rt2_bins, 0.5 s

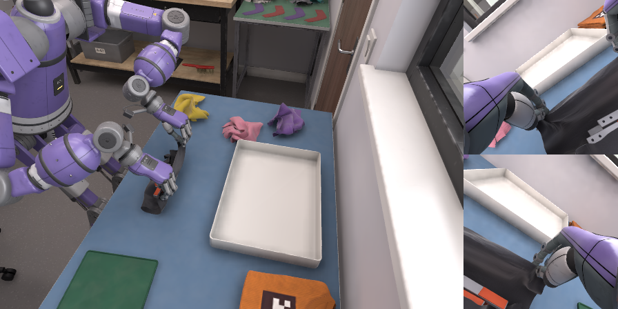R 492 -221 88, 7 0 -100, 100 0 7, 0, tips 16 50 120, 27 55 125, 4 56 124, -12 52 122. L 468 -22 97, 17 0 -98, -98 0 -17, 0, tips 17 -55 118, 23 -58 126, 5 -50 123, -13 -49 122. Base. Camera 790 -712 762, -15 71 -69, 97 24 3

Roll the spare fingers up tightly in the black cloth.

0 128 128 128 128 128 128 189 126 99 138 129 147 133 128 140 131 128 137 128 128 128 128 128 128 128 255 128 128 128 128 128 128 128 128 128 128 128 128 128 128 128
